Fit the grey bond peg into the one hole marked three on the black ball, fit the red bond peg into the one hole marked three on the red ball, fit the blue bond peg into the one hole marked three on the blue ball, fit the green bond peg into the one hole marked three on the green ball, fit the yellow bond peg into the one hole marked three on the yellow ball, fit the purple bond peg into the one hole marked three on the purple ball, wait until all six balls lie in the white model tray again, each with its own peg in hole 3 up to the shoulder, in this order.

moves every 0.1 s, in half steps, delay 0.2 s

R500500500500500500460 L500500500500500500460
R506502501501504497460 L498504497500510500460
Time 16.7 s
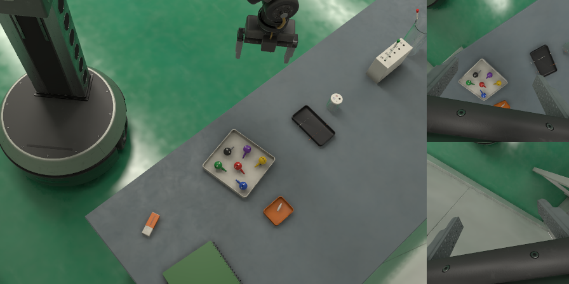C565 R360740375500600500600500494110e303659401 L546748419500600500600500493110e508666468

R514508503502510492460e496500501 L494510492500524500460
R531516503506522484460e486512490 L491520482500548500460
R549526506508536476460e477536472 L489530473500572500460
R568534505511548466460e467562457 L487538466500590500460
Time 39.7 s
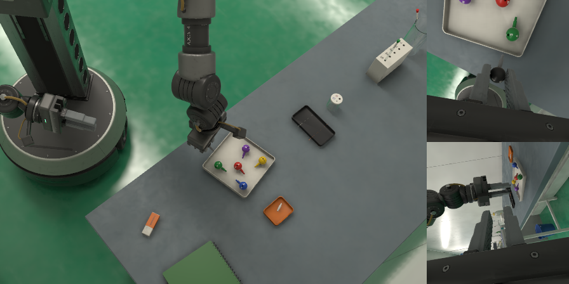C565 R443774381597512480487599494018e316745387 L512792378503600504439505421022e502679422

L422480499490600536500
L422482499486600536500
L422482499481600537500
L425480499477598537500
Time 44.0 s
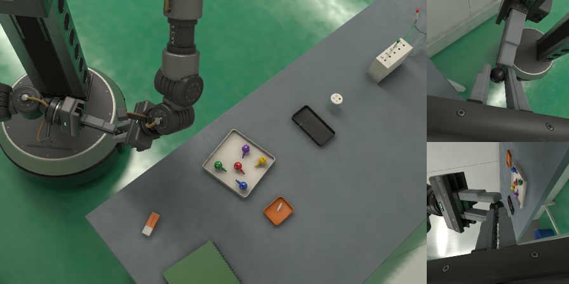C565 R455775379596515476483598495005e328746390 L457777377435575513519499598022e496674418

R503500501
R498500501e503490498
R494498502e498492497
R492498503
hold
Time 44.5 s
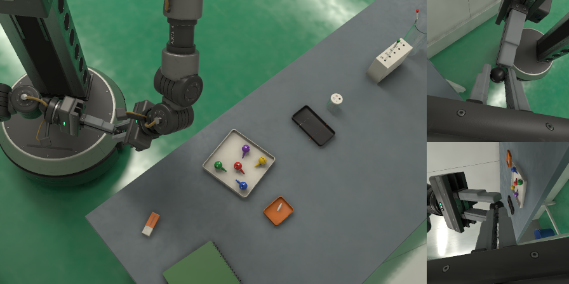C565 R454775379596515476483598495005e327745390 L456776377435575514519499598022e496674418

R497500502
hold
hold
R498500501500500500515
R498500501500500500513
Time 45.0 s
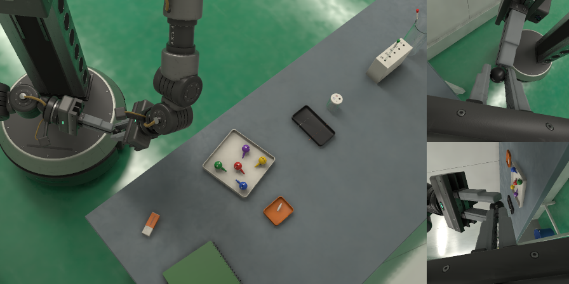C565 R454775379596515476483598495005e327745390 L455776377434574514519499598022e497675418

hold
hold
R494498502 L506500498
R485496503 L519502497
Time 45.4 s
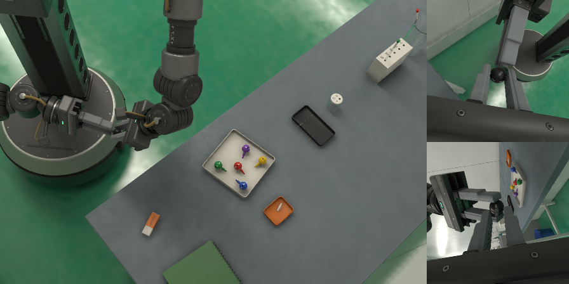C565 R453775379596515476483598495018e326745390 L456776377434574514519499598022e497675418

R473494506 L542510494509484492500
R462494511 L566518494523456480500
R459494511 L580524497534432468500
R466494511 L585526501539422462500
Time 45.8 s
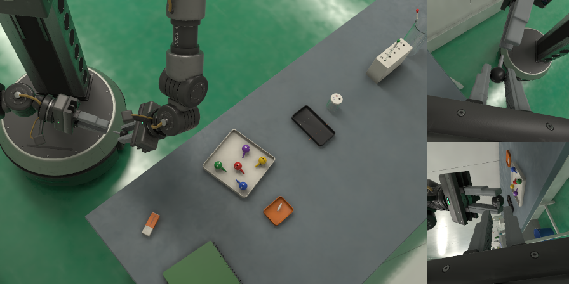C565 R450774380596515476483598495018e324744389 L461778376436576512511494599022e497675418

R480496506 L586526503543416460500
R491498501 L586526503541412461500
L586526503533410463500
L586526503526408466500
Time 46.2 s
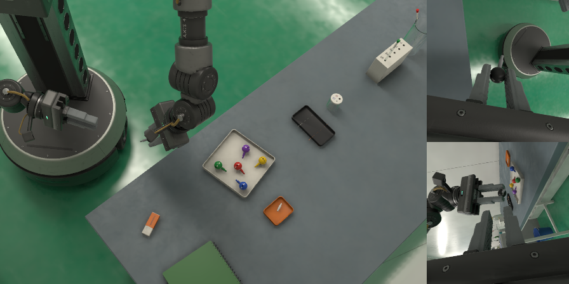C565 R444774382596515476483598495018e317744387 L481784377455589503446470579022e500674423

L587524504519406468500
L587524504518404469500
L586522503513402469500e509508511
L586524503507400471500e512514511
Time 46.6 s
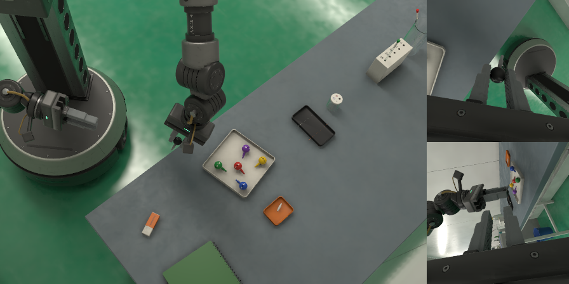C565 R444773382596515476483598495018e317744387 L498789378476597496405478523022e503676427

L585524501499400474500e519520518
L588522502492400477500e526526524
L587522504487402477500
L584524504487404477500
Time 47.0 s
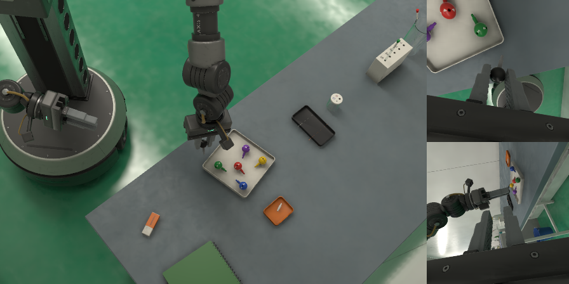C565 R444773381596515476483598495018e317744387 L516794378499599489411494455022e507680431

L569534502489420483500
L543552500492448488500
L520558501496476493500
L507546503
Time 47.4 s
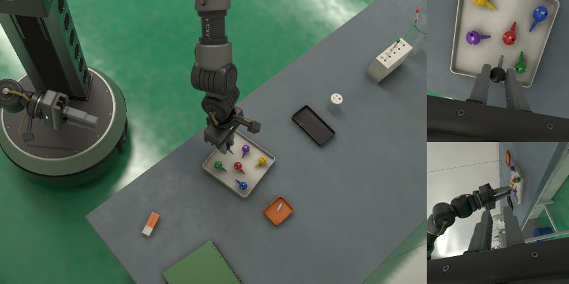C565 R444773382596515476483598495018e317744387 L529799379517598486444498417022e510685432

L501528502
L497514499
L497508499500500500500
hold
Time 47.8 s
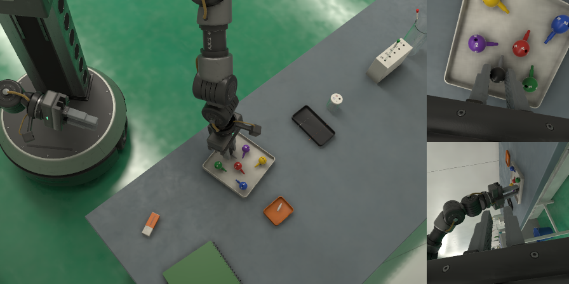C565 R444774382596515476483598495018e317744387 L531808379520597486450498414022e511692429

hold
hold
R500500500 L500502500500500500514
L500502500500500500508
hold
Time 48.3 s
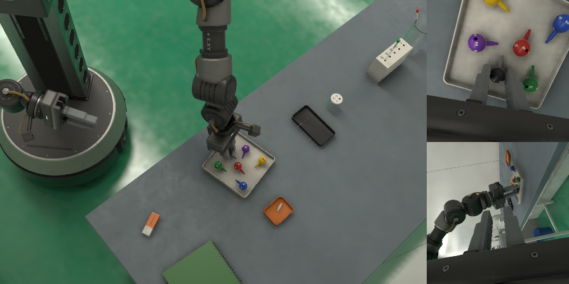C565 R444773382596515476483598495018e317744387 L531808379520597486450498414022e511693429

hold
L498492501
L497482502
L496466501498494501500
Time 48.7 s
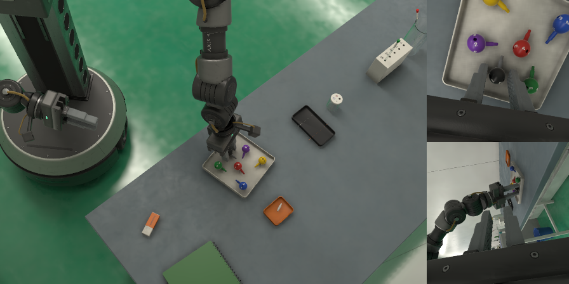C565 R444774382596515476483598495018e317744387 L531808379520597486450498414030e511693429

L496450501498480504500
L499452498493456507500
L501470494486428512500
L503490491484408516500
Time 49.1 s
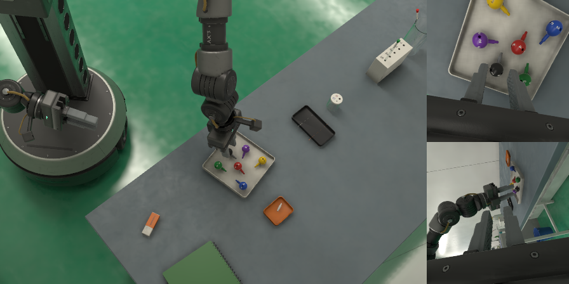C565 R444773382596515476483598495018e317744387 L530801379520597487458496409030e511689431

L507498488482398517500
L508498487482396517500
L508498487482396517500
L507498488482396517500
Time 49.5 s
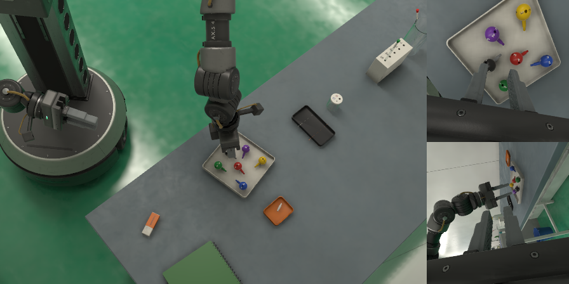C565 R444774382596515476483598495018e317744387 L531799377518598487522484404030e513692435

L505498489484396516500
L507498488484396516500
L507498488484396516500
L507500488484396516500
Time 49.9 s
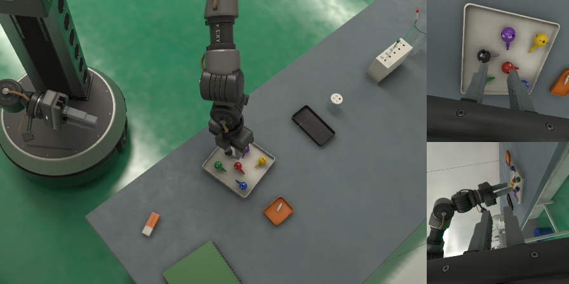C565 R444773382596515476483598495018e317744387 L533798375515598488587481454030e515698436

L506498487484396516500
L507498488487394516500
L507498488487396516500
L505498489487412513500
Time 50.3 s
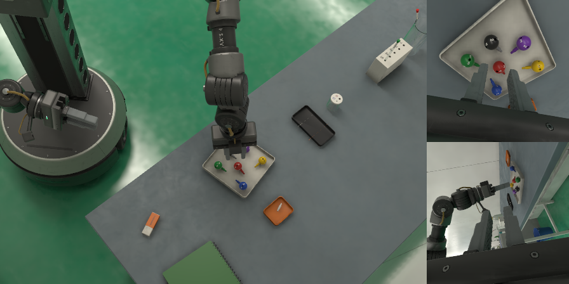C565 R444773382596515476483598495018e317744387 L534798372514598488598488517030e515701435

L504498492489434509500
L502498496494460506500
hold
L499498498500496500500
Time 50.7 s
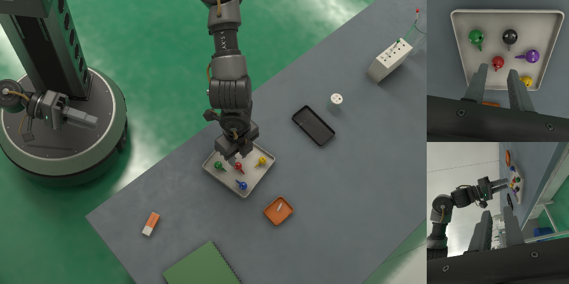C565 R444773382596515476483598495018e317744387 L535798371512598488574499567030e515703434

hold
L500500500500500500500
L500502500
L502516499500502500500
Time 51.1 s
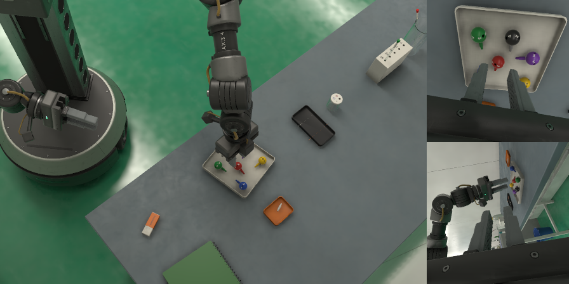C565 R444773382596515476483598495018e317744387 L535798370512599488571500570030e515703433

L504530495500504500500
L506540494
L504540495
L503532498
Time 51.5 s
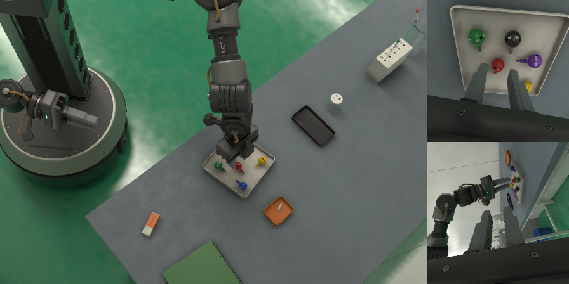C565 R444773382596515476483598495018e317744387 L536802370512599488572500569030e515704432

L502522499
L501510497
hold
hold
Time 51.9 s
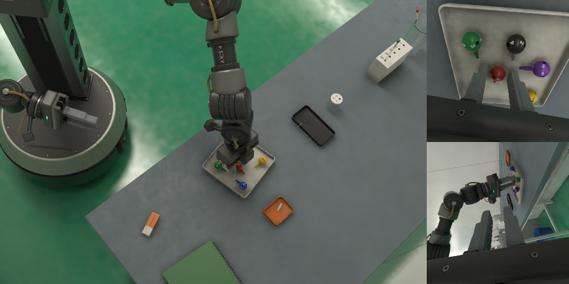C565 R444773382596515476483598495018e317744387 L537808369512599488572500569030e514706429

L500498500500502500500
hold
hold
L498500501
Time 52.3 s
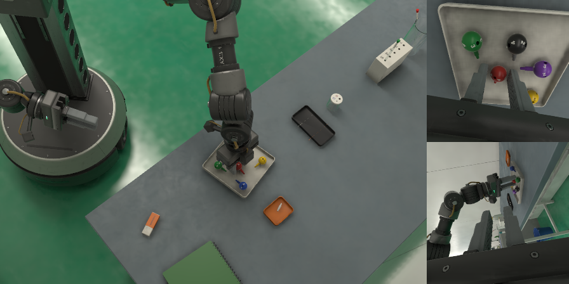C565 R444773382596515476483598495018e317744387 L537808369512599488573500569030e513706428

L498500501500500500470
hold
hold
hold
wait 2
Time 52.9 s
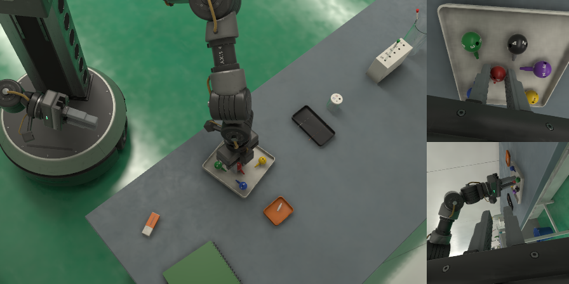C565 R444773382596515476483598495018e317744387 L537808369512599488573500569022e514706428

R500500500497500499500 L500490500
R500500500494500502500 L500476500
R500500500486498504500e508486497 L491454501500508500500
R500500500477496506500 L475432502501522504500
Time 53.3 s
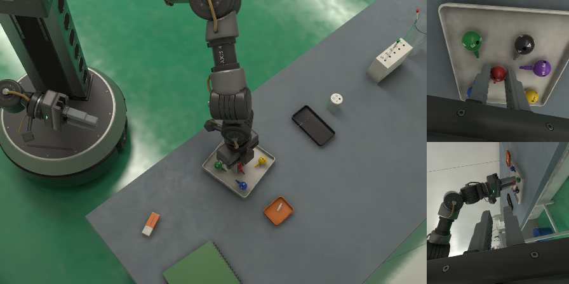C565 R444774382596515476483598494018e317744387 L537807369512599488573500569022e514706429

R502500499467496508500 L449428503501548509500
R502502499458494509500 L421446507503576515500
R502502496452492511500 L400466509504596517500
R502504496450492512500e510496501 L392476512505604518500
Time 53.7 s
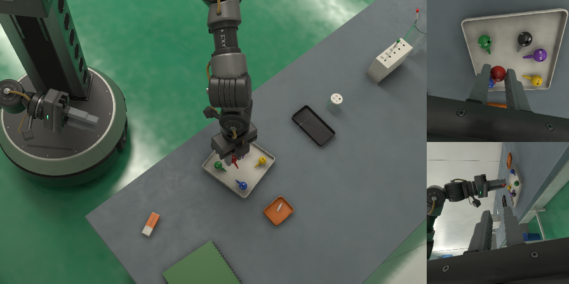C565 R444774381596514476479593471018e319740386 L527793369502599485590504543022e516701436

R503504498448492513500e504506502 L391476510503606519500
R503502498447494511500e502512503 L392474512502608521500
R503502498449494510500e502510503 L392474512496606522500
R503502498447492511500e502510503 L391474513486604526500
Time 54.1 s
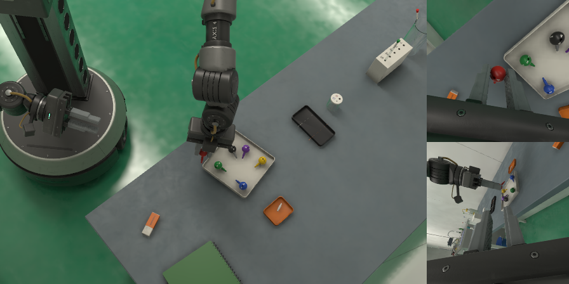C565 R445774381596513476474575439018e321740387 L506789371482598494595516472022e513695433

R502502496448492513500e504508502 L391474510477600530500
R503502498448494513500e504506502 L390472511469600533500
R504502499449494510500e502508503 L391472513467598534500
R503502498449494510500e502510503 L391472513468598536500
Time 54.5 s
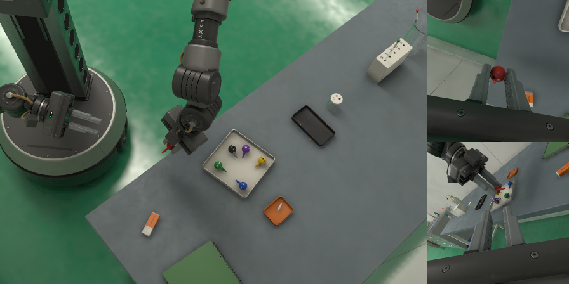C565 R446775380596512476473546415018e321742387 L485783373462592500549521416022e512691432

R501504497455494511500e499510503 L396474514471588532500
R501502497461496509500e499510503 L399476514474574527500
R502502499471496507500 L416482515482552519500
R501500502481498503500 L443490512
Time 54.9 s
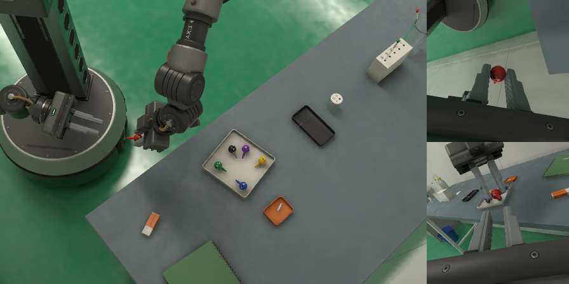C565 R446776380596511476474517405018e321743388 L466779375447585509494507400022e510689429

R500500500489498502500 L469496508
hold
hold
hold
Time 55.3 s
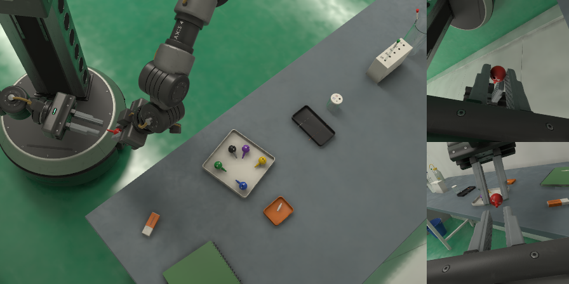C565 R447776380597511476476504403018e322743388 L456777378444582513478501403022e508688426

hold
R509498499
R519500499499498498500
R525500498e517518511
R524502496e515524512
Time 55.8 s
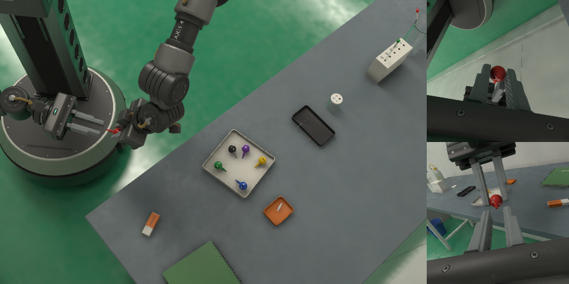C565 R448776379597510476476505403018e322743388 L456777377444582513478501403022e508688426

R522502493e515524512
R517502496 L497498499
R509500499
hold
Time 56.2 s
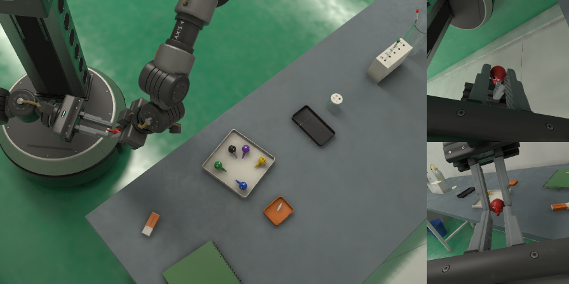C565 R453776378597510477477504403018e326747390 L456777377444582513478501403022e508688426

R500500500502500499500
hold
hold
R500500500500500500482
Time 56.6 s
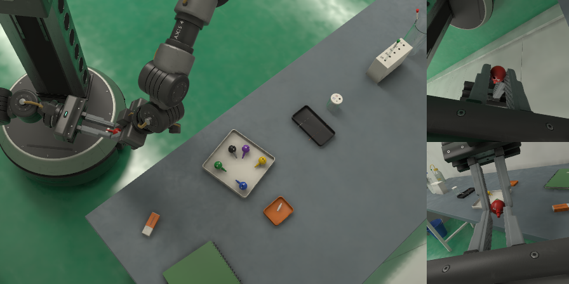C565 R454776378597510477477505403018e327748391 L456777377444582513478501403022e508688426

hold
hold
R497498499
R498498501
L500500500
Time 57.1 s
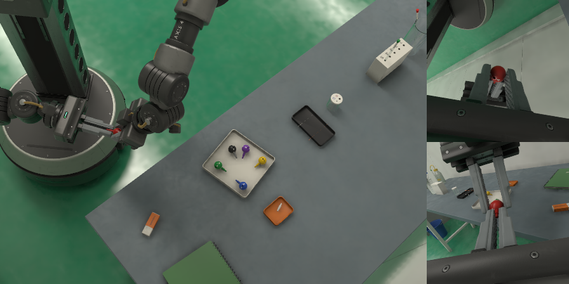C565 R454776378597510477477505403005e327748391 L456777377444582514478501403022e508688426

hold
hold
L500500500500500500514
L500500500500500500513
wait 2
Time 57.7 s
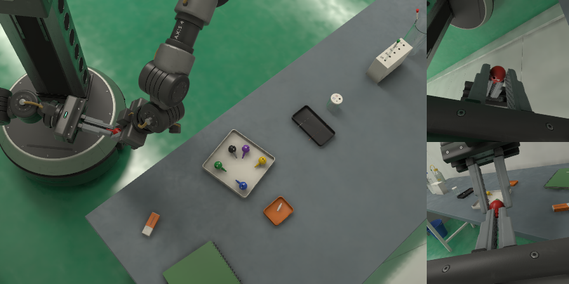C565 R454776378597510477477505403005e327748391 L456777377444582514478501403031e508688426

R498500501511500498500
R499500503529502493500
R499500503556506487500 L500500500499500503500
R502498503582510479500 L499500498501500504500
